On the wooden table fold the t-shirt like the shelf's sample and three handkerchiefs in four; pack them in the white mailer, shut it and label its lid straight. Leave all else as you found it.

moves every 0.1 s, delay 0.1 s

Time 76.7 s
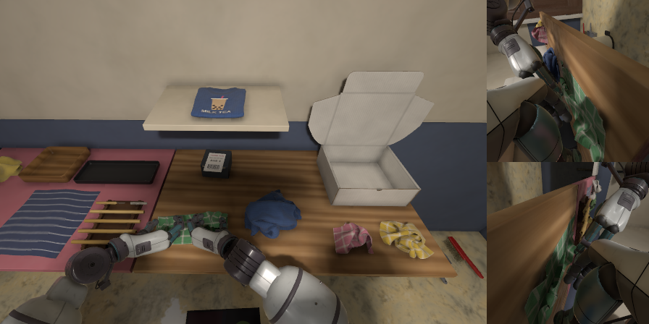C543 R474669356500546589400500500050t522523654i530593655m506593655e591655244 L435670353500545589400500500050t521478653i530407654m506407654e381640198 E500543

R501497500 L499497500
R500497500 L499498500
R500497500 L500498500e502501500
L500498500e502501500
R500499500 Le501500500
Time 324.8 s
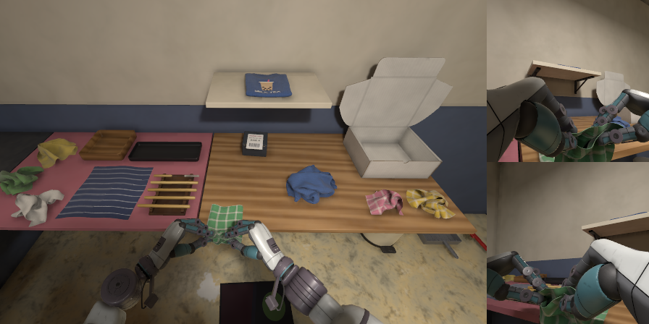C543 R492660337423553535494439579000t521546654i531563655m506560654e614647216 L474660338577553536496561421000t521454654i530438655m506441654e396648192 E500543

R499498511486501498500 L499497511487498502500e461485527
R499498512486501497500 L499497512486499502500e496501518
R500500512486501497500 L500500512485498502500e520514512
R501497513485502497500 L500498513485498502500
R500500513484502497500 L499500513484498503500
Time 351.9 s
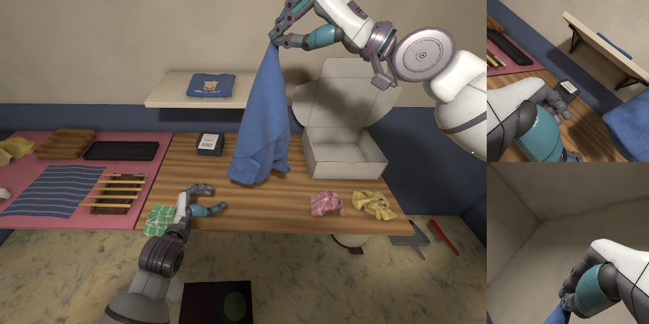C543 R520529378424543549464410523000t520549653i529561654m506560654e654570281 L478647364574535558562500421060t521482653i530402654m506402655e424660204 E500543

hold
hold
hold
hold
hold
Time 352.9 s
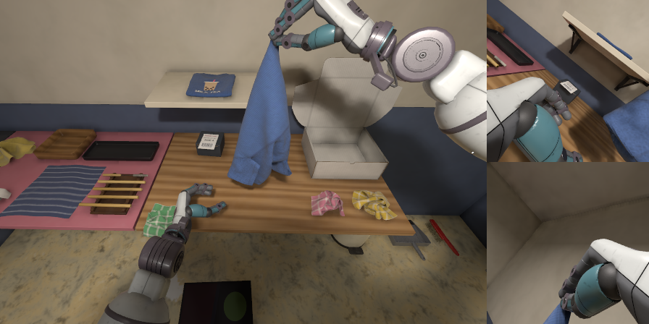C543 R520529378424543549464410523000t520549653i529561654m506560654e654570281 L478647364574535558562500421060t521482653i530402654m506402655e424660204 E500543

hold
hold
hold
hold
R500498500 L501499500502502497500t500496500i500503500m500504500
R500496500 L501498501503505495500t500492500i500507500m500507500
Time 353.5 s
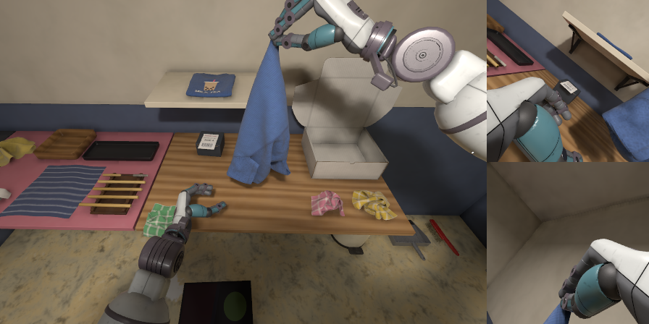C543 R520529378424543549464410523000t520549653i529561654m506560654e653570281 L479647364575533557561500421059t521482653i530403654m506402655e423660204 E500543

R499494500 L501497502504508492500t500489500i500510500m500510500
R499492500 L501497503505510490500t500499500i500501500m500501500
R499491500 L502497503506512488500t500495499i500503500m500502499
R500490500 L502496503506512488500t500501500m500502500
R500491500 L502495503506512488500t500497500i500504500m500505500
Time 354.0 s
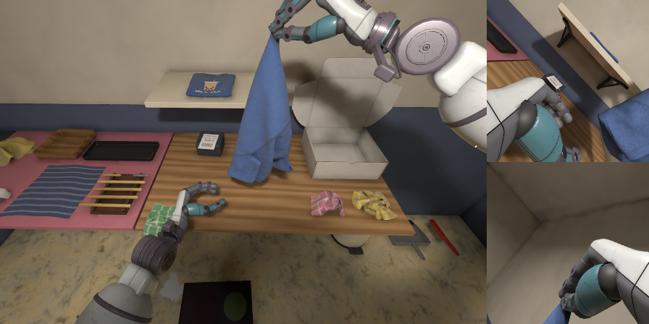C543 R520525378424543549463410523000t520549653i529561654m506560654e654567282 L480644365588514545546498411043t521473653i530410654m506409654e400653212 E500543

R501490500 L503496503506512488500t500497500i500504500
R500491501 L504495504506511488500t500496500i500502500m500501500
R500492501 L505495504505511488500t500500501i500500501m500501500
R500492500 L506493504504512488500t500501500i501500500
R501492500 L507491505504512488500t500495499i500504499m500503499
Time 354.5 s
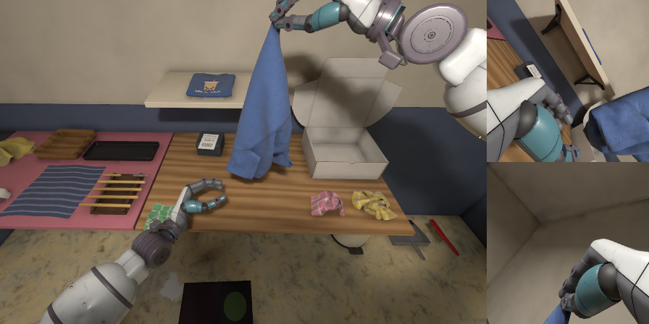C543 R520521378424543549463410523000t520549653i529561654m506560654e654564283 L483640366596491527527499404038t521472654i530412655m506413654e375637232 E500543

R500494500 L510489505503512488500t500499500i500501500m500501500
R500495500 L513488505501512488500
R501494500 L514486506501512488500
R501494500e501493501 L514486506501512488500
R500494500e501493501 L515486505501513489500
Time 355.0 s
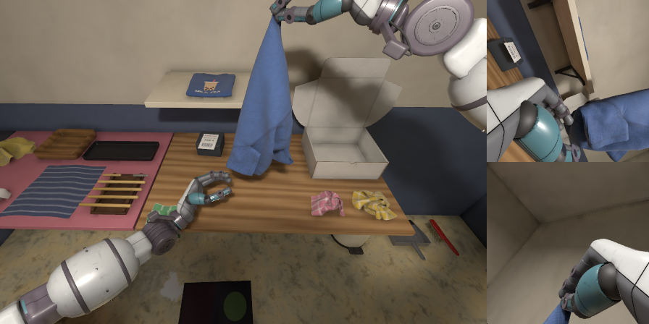C543 R520518378424543549463410523000t520549653i529561654m506560654e654562283 L489633367595468506506499400036t521471653i530413655m506414654e369625255 E500543

R500494499 L515486505501512489500
R500495499 L513487505501510490500
R500498500 L510492503500507493500
L505495502500504497500
hold
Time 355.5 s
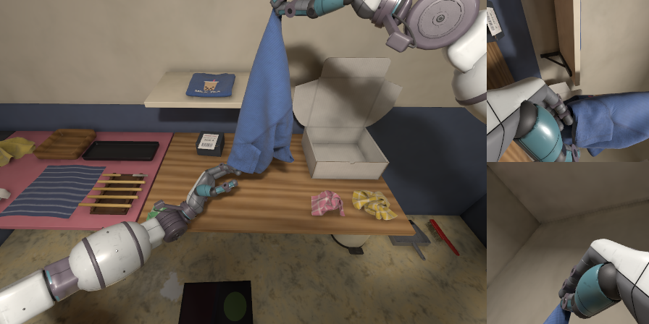C543 R520516378424543549463410523000t520549653i529561654m506560654e654560283 L494627369589455492490500400036t521471653i530413655m506414654e372622267 E500543

hold
hold
hold
hold
hold
hold
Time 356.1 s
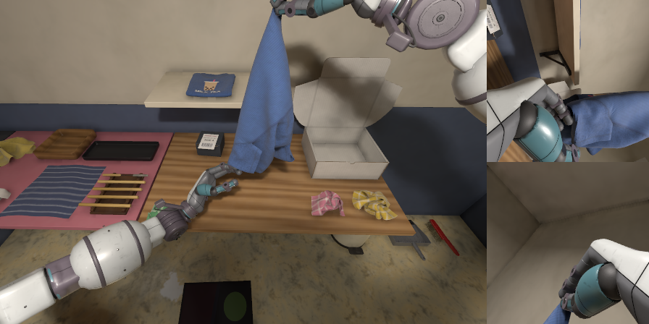C543 R520516378424543549463410523000t520549653i529561654m506560654e654560284 L494627369589455491490500400036t521471653i530413655m506414654e372622267 E500543

hold
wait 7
L496506500500498502500t500502500i500498500m500498500
L490513501500497505500
L484521501500495509500m500498500
L481525503501494512500
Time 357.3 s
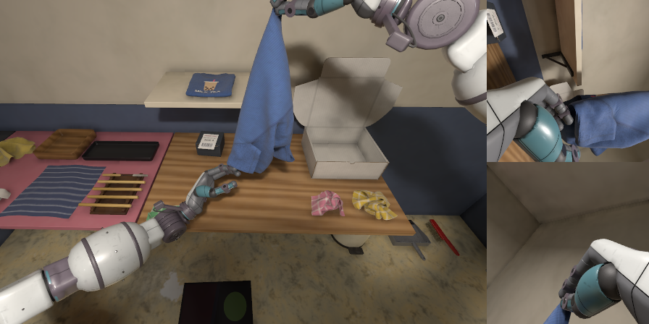C543 R520516378424543549464410523000t520549653i529561654m506560654e654560284 L492631369591459494493499400039t521472653i530412655m506413654e370622265 E500543

L481527508502493512500
L484524515502493511500
L487520523503493510500
L489517529503494509500
L490516531504494508500
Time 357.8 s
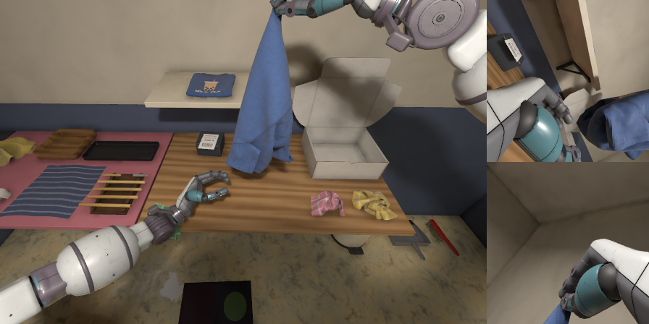C543 R520515378424543549463410523000t520549653i529561654m506560654e654560284 L484644377598478504505504400040t521472653i530411655m506412654e370622264 E500543

L490515531504494508500
L492513525503494507500
L495508518502496505500
L497506509
L499501503500499501500
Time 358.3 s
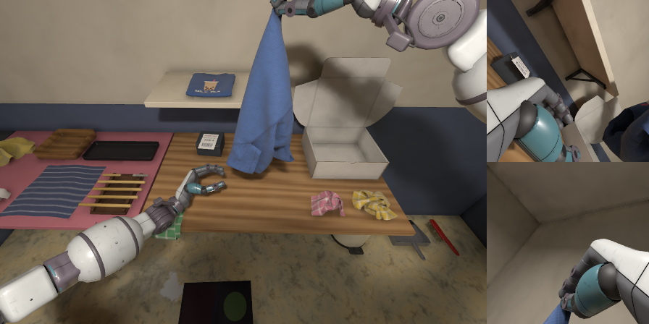C543 R520516378424543549463410523000t520549653i529561654m506560654e654560284 L480651390599489511513510401040t521472653i530411655m506412654e374623269 E500543

L500500500
hold
hold
hold
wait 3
R500500500499503499500e504489497 L500499496499498501500
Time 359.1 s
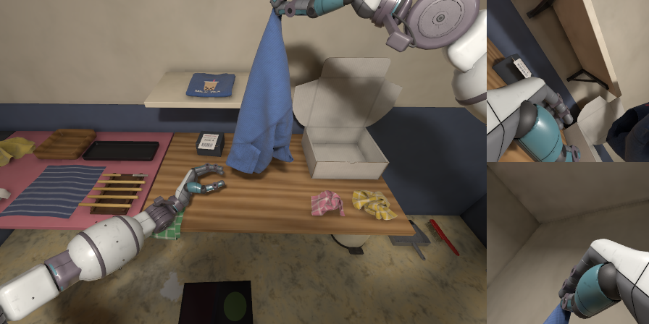C543 R520516378424543549463410523000t520549653i529561654m506560654e654560284 L480651391599489512513510401040t521472653i530411655m506412654e374623269 E500543

R501500500499505499500e506482494 L499498493499497501500t500502500i500498500m500498500
R501499498500506499500 L497496490499497501500
R500500497499506499500e499509500 L497495490499497500500
R500502500499507499500 L497498490498496501500
R501500501499509499500 L498497488498495501500
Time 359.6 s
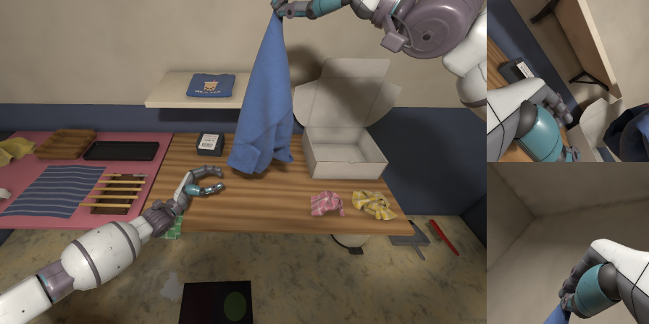C543 R520516378430545556465411528000t520549653i529561654m506560654e654560283 L479650386598492518519507402044t521474653i530410655m506410654e372626261 E500543

R501499500499511499500 L497493486499494501500
R501499500499512499500 L497494483498494501500
R501499499499513499500 L497494483498494501500
R501499499499513499500 L497494484498494501500
R501500501499512499500e488511511 L497495484498494501500
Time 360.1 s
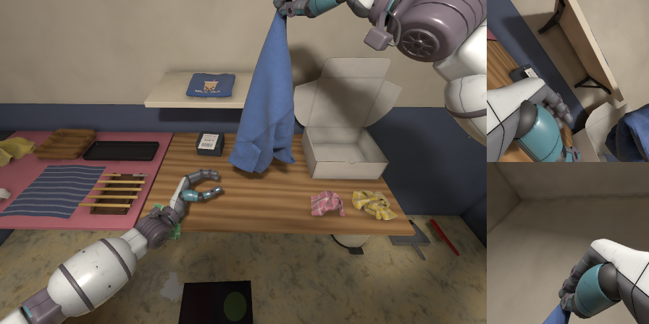C543 R522516379444548568470412537000t520549653i529561654m506560654e648574288 L477647379596495529529505404044t521474653i530410655m506410654e374633244 E500543

R500500501499512498500 L497494484498493501500
R500500500498512498500 L497494484498493501500
R500500499498512499500 L498494484498494500500
R500500500499512498500 L498494484498494500500
R500501501499512498500 L500495485498494501500
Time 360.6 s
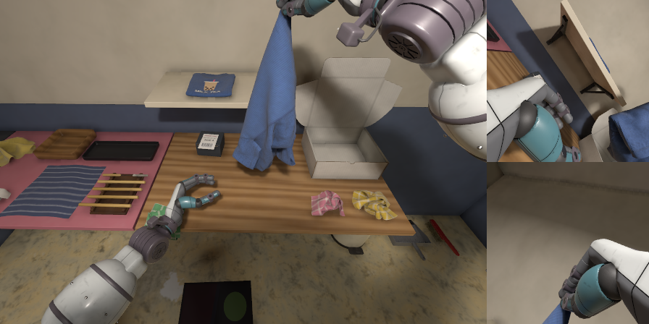C543 R523516380460551577477414545000t520549653i529561654m506560654e641577295 L475644371592498540540501408044t521474653i530409655m506410654e385645224 E500543

R500500501498513498500 L501495485498493501500
R500500500499513499500 L503494486500494500500
R500500500500512499500 L504496486501495498500
R500501501500512499500 L505496488502495496500
R499500501500512499500e483496517 L507496488503495496500
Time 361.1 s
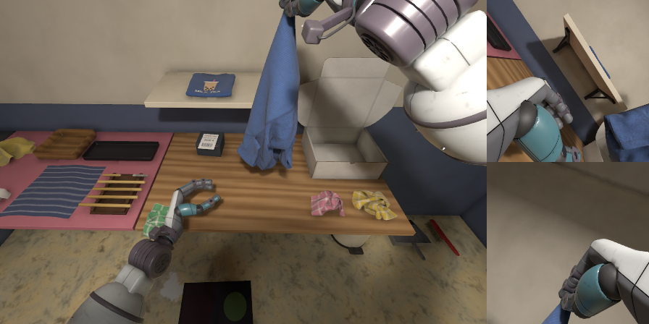C543 R524516380478552583487415550000t520550653i529561654m506560654e633577303 L476641364587497549549500413044t521474653i530409655m506410654e402653208 E500543

R499501501500512499500 L509495489503496496500
R500500501500513500500 L509496489503496496500
R500501501499513500500 L509496489503495496500
R499501501500512499500 L510496488503495496500
R500500501500512499500 L511495489503495496500
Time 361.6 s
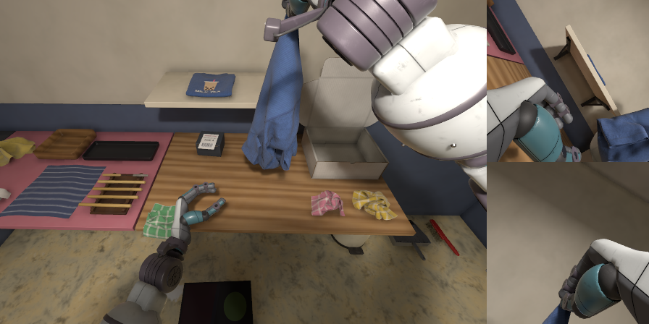C543 R525516381497552585498415552000t520550653i529561654m506560654e623576312 L481638358582488556556501417044t521474653i530409655m506410654e419658198 E500543

R500501502500513499500e480493516 L511496489502496496500
R500500502500513500500 L511495489502496496500
R499500502500512500500 L510495489503496496500
R499501502499512499500 L510496489503495496500
R500500502500512499500 L510496489503495496500
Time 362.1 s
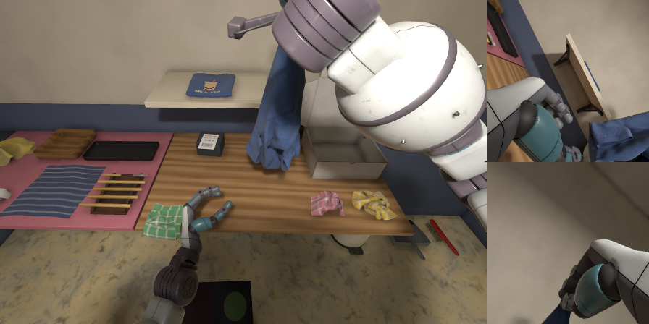C543 R526517382515552584510415552000t520550653i529561654m506560654e613574319 L486635353576480561563501422044t521474653i530409655m506410654e436659189 E500543

R500499501500510500500 L509496491502496496500
R501501501500508500500e489492509 L507497493502498497500
R500500501500505499500 L504499496
hold
L500499500
